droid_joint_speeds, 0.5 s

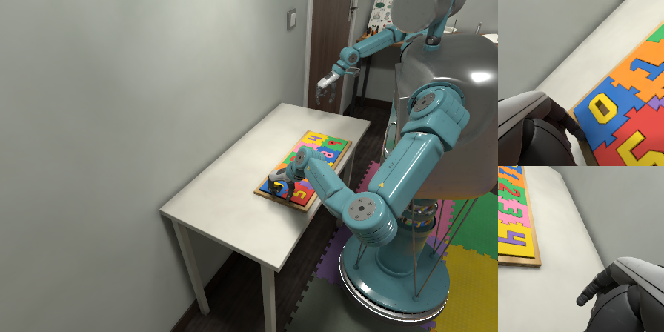R joints 72 98 -83 124 81 -33 0, 407 -384 106, 0 0 -100, 88 47 0, 26, tips 15 18 125, 15 76 125, 6 43 74. L joints 50 58 -65 122 30 -61 53, 474 214 31, 0 0 -100, -97 25 0, 25, tips 15 -19 124, 15 -75 125, 6 -43 74. Torso joints 235. Base. Camera 285 982 766, 29 -74 -61, -95 -31 -7

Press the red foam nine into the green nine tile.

[0.00, 0.00, 0.00, 0.00, 0.00, 0.00, 0.00, 0.73, 0.000, 0.000, 0.000, 0.000, 0.000, 0.000, 0.000, 0.000, 0.000, 0.07, 0.07, 0.06, 0.08, 0.14, -0.06, -0.04, 0.74, 0.000, 0.000, 0.000, 0.000, 0.000, 0.000, 0.000, 0.000, 0.000, 0.000, 0.000, 0.000, 0.000]
